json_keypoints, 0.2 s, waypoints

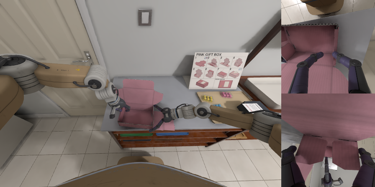R 389 -65 30, 13 83 -54, -99 10 -9, 126, tips 0 -90 135, 0 88 137. L 406 110 90, 19 -15 -97, 10 99 -14, 23, tips 0 19 145, 0 -20 147. Base. Head 0 49. Camera 96 0 607, 66 0 -75, 0 -100 0
{"right": {"points": [372.8, -164.1, 95.7, 461.3, -72.0, 37.3, 316.6, -57.5, 23.6], "thumb": [0.0, -90.4, 135.4], "index": [0.0, 88.3, 137.2]}, "left": {"points": [382.7, 127.7, 206.8, 407.6, 130.7, 87.5, 403.4, 88.4, 93.3], "thumb": [0.0, 19.3, 145.3], "index": [0.0, -20.2, 146.7]}, "base": [0.0, 0.0, 0.000], "head": [0.002, 0.850]}

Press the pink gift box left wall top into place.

{"right": {"points": [372.5, -163.9, 95.7, 461.0, -71.7, 37.1, 316.2, -57.2, 23.6], "thumb": [0.0, -79.6, 141.8], "index": [0.0, 70.6, 146.0]}, "left": {"points": [380.7, 125.3, 196.9, 406.0, 130.6, 77.5, 401.9, 86.1, 83.2], "thumb": [0.0, 21.1, 146.3], "index": [0.0, -20.9, 146.9]}, "base": [-0.1, 0.6, 0.000], "head": [0.005, 0.850]}
